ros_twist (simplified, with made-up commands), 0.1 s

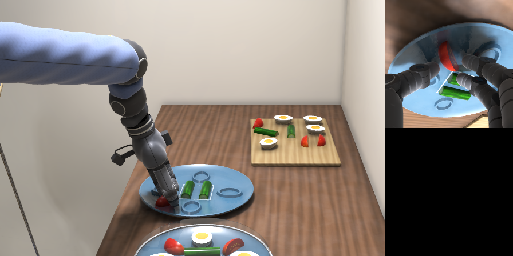R 554 -411 884, 32 14 -94, -7 99 12, 29, tips 0 -26 176, 15 28 178, -15 23 178. Base. Camera 368 -1653 1529, 18 91 -36, 98 -20 -3

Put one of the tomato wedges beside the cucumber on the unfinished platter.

twist: {linear: {x: 0.000, y: 0.000, z: 0.059}, angular: {x: 0.00, y: 0.00, z: 0.00}}
gripper: {position: 0.029}
thumb: {thumb_x: 0.000, thumb_y: 0.000, thumb_z: 0.000}
index: {index_x: 0.000, index_y: 0.000, index_z: 0.000}
middle: {middle_x: 0.000, middle_y: 0.000, middle_z: 0.000}
cmd_vel: {linear: {x: 0.000, y: 0.000}, angular: {z: 0.00}}
